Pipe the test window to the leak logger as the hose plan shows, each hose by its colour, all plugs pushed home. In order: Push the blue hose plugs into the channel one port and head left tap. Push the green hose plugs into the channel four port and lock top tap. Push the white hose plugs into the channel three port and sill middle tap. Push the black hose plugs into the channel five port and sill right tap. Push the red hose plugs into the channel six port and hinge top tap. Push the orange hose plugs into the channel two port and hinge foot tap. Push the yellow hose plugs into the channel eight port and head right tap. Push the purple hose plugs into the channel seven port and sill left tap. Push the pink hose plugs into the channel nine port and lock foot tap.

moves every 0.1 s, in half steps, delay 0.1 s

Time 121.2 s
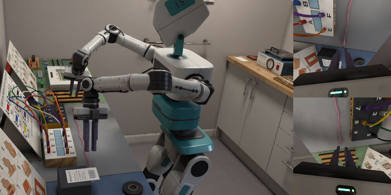C523 R419692675483591537402486489020e462610715 L462692540508592461585514551020e521608535

R501532508536486495500 L504532496476516474500
R500528504534486497500 L502528498476516476500
R500524502532484495500 L500524500476514478500
R500522502528486496500 L500520500480512482500
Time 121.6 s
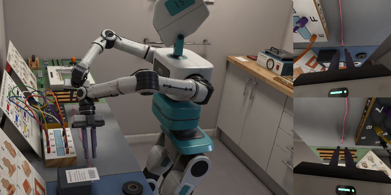C523 R419699677480579558403494475020e459615701 L463699538519579442592505538020e510614545

R500518500518492498500 L500514500487508487500
L500506500494504495500
hold
R500498500500500500500
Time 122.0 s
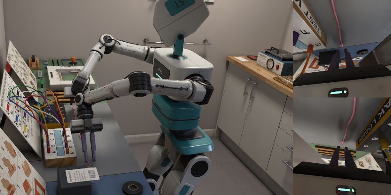C523 R419702677477570567405500468020e458619693 L463702538523570433595500532020e505618552

R500500500
R500510502500504500500 L502512498
R498530504500510500500 L504530496502502502500
R498542502500510498500 L504542496502504502500
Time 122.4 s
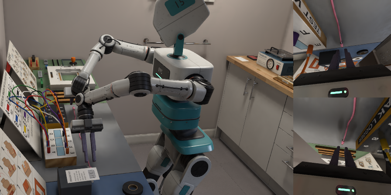C523 R419703677478570568405500469020e458619693 L463703538523571433595500532020e505619552

R500542500 L502542498e495534494
R500530500 L500532500e497532494
R500514500 L500514500500500500500e500518496
Le500502500
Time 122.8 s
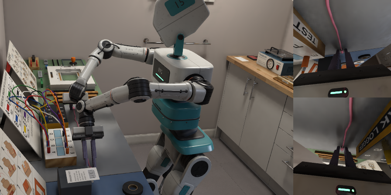C523 R419711677482570569404501474020e457625690 L464711538521571433595500530020e505625551

hold
R500504500500500500480 L500504498500500500480
hold
hold
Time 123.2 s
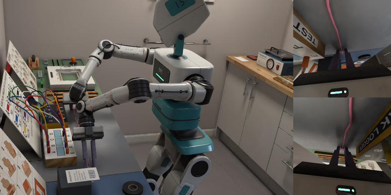C523 R419711677481570569404500474020e457626690 L464711538521571433595500531020e505625551

hold
hold
hold
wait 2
R500496500492504501500 L498490500505498506500
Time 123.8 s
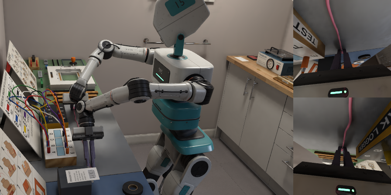C523 R419711677481570569404500474011e457626690 L464711538521571433595500531010e505625551

R500486500484506501500 L498478502511494511500
R500478502476510504500 L498466504518488517500
R500474500468514505500 L497460506524486520500
R500472500464516505500 L493456511526484524500
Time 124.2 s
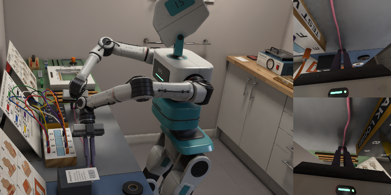C523 R419709677483577562403496478011e457622697 L463707538519577439593505535010e509620546

R500468500464516505500e512466573 L491454517526484526500
R498464498466514505500 L488450525524484524500
R498458496466514505500 L483446536524484524500
R496454496464516507500 L476448546526484524500
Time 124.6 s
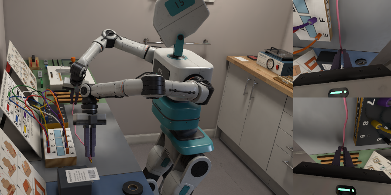C523 R419702677485590541401488492011e460615713 L461697542509590457587514548010e518613536

R494450495464516507500 L469452555526484524500
R489448493466514505500 L464456565526484524500
R487448487466514505500 L458464574526484526500
R482450481466516505500 L455472578524484526500
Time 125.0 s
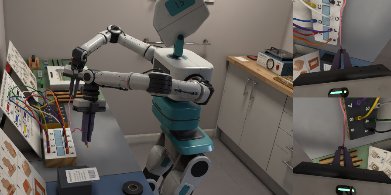C523 R417691676484597517402483507011e465612728 L455686554495597476577519561010e522609533

R476456474464516507500 L453478580524484524500
R469472467464514507500 L451488581526484524500
R466490461466514507500 L448496577526484526500e492506505
R466508461466514507500 L448504573526484526500e494508503
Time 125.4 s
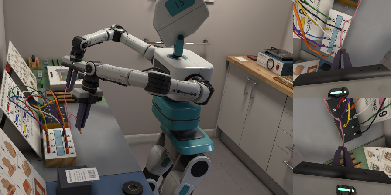C523 R412681670480598493404482523011e469613736 L444681571479598493565519574010e521610534

R471520464464516507500 L452510566526486526500
R477526470462516507500 L455518558526486526500
R480526476464514507500 L458522548526484526500
R484524479464514507500 L463524539526484526500
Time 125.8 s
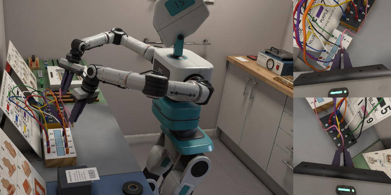C523 R406685662474592471409486539011e470619741 L433683586460592508552515584010e519613535

R486524483464514507500 L467526531524484526500
R491522487464514507500e523528536 L472526523524484526500
R491518489466514505500e523524532 L477526516524484526500
R493516489472512504500e514520519 L481524512522488520500
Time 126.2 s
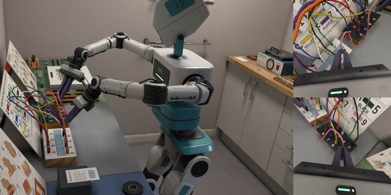C523 R403690659465580451414494551011e474626749 L426689593442580518538507592010e520620532

R493514491482508504500 L483520510515492513500
R495510494 L490512505
R500504500498500500500
L500500500500500502500
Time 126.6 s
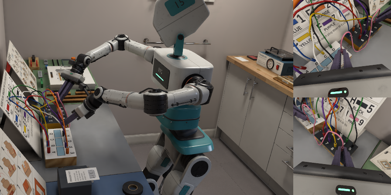C523 R401693657460571442418500557011e476629752 L423693595433571523532500595010e521627530

R500498500
L500500500500500500500
hold
hold
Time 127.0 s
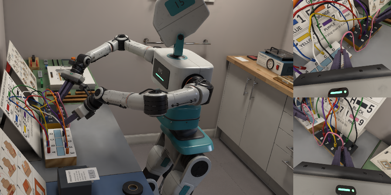C523 R401693657460571442418500557011e476629752 L423693595432570523532500595010e521627529

hold
hold
R500504500498500500500 L498504498
R500508500 L498508498500500498500
R500514500 L500514500
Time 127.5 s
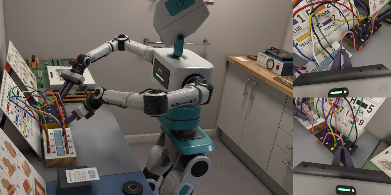C523 R401693657460571442418500557011e476630752 L422693595433570523532500595010e521627530

R502520500 L500518500
R502526500502502500500 L500524498498500498500
R500528502504500498500 L502528500498500496500
R500530504 L504530496497500494500
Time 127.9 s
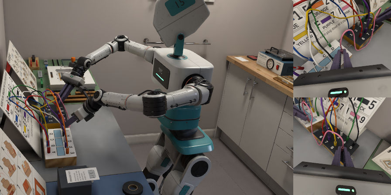C523 R401697657459570442418500557011e476631752 L422696595433571522532501595010e520629530

R502532504506500495500 L504534496
R502526504 L504528496
L504528496497498492500
hold
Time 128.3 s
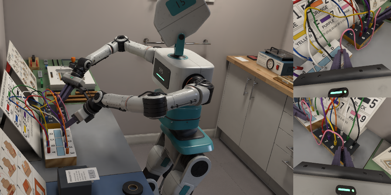C523 R401698657459571442418499557011e475631751 L422698595433570523533501595010e520630530

hold
R503540506507500493500 L506542495497500490500e491504509
R503554506 L508556495497500488500e491506509
R505566508511500489500 L509570493497498484500
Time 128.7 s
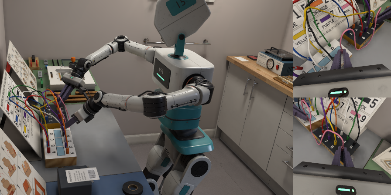C523 R402698657459570442418499557011e475631751 L422698595433571523533501594010e519630530

R505568510513500487500 L511578493494498480500
R507572511 L511574493
R507574511 L511576493
hold
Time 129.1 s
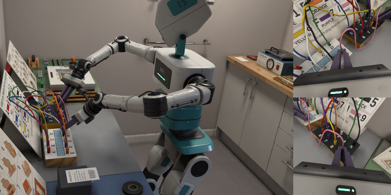C523 R401699657458570442418498557011e475632750 L423699595433570523533501595010e519631531

hold
R505552508511500489500 L508552495495498484500
R502532504507500491500 L504530496497498490500
R502518504503500494500 L502518496499500494500
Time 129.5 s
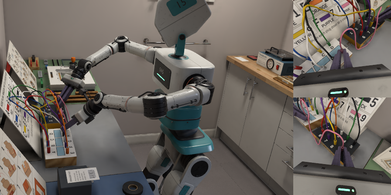C523 R401699657458570442418499557011e475632751 L423699595433570522532501595011e519631531

R500508502502500496500 L500508498500500496500
R500502500 L500500498
R500498500500500498500 L498496498500498498500
R500496500
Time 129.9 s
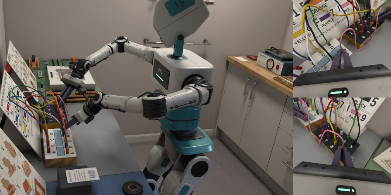C523 R401699657459570442418500557011e476632751 L422699595433571523533500595011e520631530

hold
hold
R500496500500500500510 L498496498500500502510
R500496500500500500509 L498496498500500502509
hold
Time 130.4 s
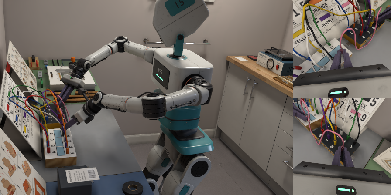C523 R401699657460571442418500557011e476632751 L422699595434571523532500595011e520631530

hold
hold
hold
R505498506 L508496497
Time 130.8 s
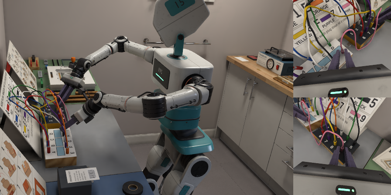C523 R401698657459570442418500557020e476632751 L422698595433571523532500595020e520631530

R511484515 L520482494e511482491
R521466528 L533464489
R530450542 L547450484
R532444549 L556446479
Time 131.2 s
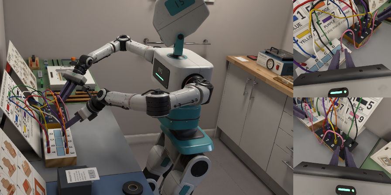C523 R404693661459571442418500557020e479631755 L428693593433571523532500595020e523627527

R531442552 L558444475
R527446556 L556446469
R523452562 L555450463e564472470
R518454567 L554454457
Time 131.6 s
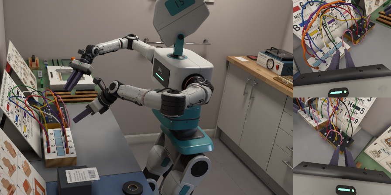C523 R411681673459570442418500557020e490631764 L440680587433570523532500595020e535622520

R514456569 L552456453
R513462559 L545464458
R508474543 L532476471
R502486526 L519486482
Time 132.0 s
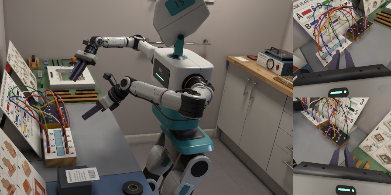C523 R414672687459570442418500557020e501632771 L451671578433570523532500595020e551619513

hold
hold
R500502500
hold
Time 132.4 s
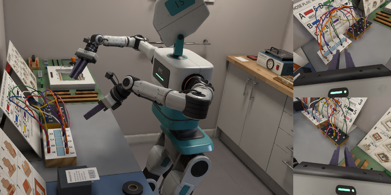C523 R414670689460570442418500557020e503633771 L452670577433571523532500595020e555619512

L500500500
hold
hold
hold
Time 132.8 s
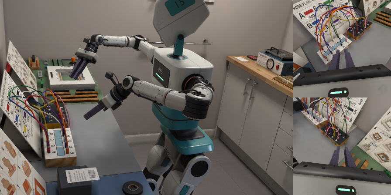C523 R414671689460571442418500557020e503633771 L452670577433571523532500595020e555619512

hold
hold
hold
hold
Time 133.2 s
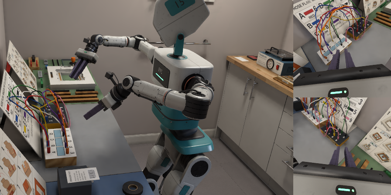C523 R414671689460571442418500557020e503633771 L452670577433571523532500595020e555619512

done
